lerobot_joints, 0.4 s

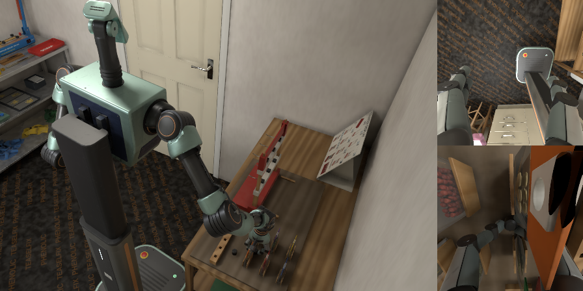R joints -33 50 82 54 -53 -104, 214 -537 32, -1 1 -100, -10 99 1, 14, tips 0 -17 145, 12 14 147, -12 13 147. L joints -32 4 135 1 -103 89, 242 255 185, 0 4 -100, -5 -100 -4, 126, tips 0 75 145, 12 -74 147, -12 -74 147. Torso joints 916. Base. Camera -573 -780 1329, 65 38 -66, 55 -84 5
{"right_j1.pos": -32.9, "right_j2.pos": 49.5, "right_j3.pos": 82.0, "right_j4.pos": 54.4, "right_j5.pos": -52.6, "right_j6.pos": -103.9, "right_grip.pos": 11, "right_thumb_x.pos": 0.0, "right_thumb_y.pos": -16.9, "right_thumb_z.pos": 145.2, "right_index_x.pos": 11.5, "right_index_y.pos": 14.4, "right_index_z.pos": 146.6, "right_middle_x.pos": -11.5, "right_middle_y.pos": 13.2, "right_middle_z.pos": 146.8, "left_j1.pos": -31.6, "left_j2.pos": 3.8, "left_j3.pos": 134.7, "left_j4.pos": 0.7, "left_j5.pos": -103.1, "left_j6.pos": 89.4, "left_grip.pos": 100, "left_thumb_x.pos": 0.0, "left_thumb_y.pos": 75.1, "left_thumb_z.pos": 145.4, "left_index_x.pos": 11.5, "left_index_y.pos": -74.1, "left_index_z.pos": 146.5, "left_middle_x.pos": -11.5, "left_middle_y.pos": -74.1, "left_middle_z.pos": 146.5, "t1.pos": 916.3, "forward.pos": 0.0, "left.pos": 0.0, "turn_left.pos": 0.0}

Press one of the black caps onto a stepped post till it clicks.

{"right_j1.pos": -40.7, "right_j2.pos": 58.3, "right_j3.pos": 91.9, "right_j4.pos": 58.7, "right_j5.pos": -51.2, "right_j6.pos": -95.4, "right_grip.pos": 0, "right_thumb_x.pos": 0.0, "right_thumb_y.pos": -3.6, "right_thumb_z.pos": 140.5, "right_index_x.pos": 11.5, "right_index_y.pos": 4.9, "right_index_z.pos": 142.9, "right_middle_x.pos": -11.5, "right_middle_y.pos": 3.7, "right_middle_z.pos": 143.1, "left_j1.pos": -31.6, "left_j2.pos": 3.8, "left_j3.pos": 134.7, "left_j4.pos": 0.8, "left_j5.pos": -103.1, "left_j6.pos": 89.4, "left_grip.pos": 100, "left_thumb_x.pos": 0.0, "left_thumb_y.pos": 75.1, "left_thumb_z.pos": 145.4, "left_index_x.pos": 11.5, "left_index_y.pos": -74.1, "left_index_z.pos": 146.5, "left_middle_x.pos": -11.5, "left_middle_y.pos": -74.1, "left_middle_z.pos": 146.5, "t1.pos": 916.4, "forward.pos": 0.2, "left.pos": 0.3, "turn_left.pos": 0.0}
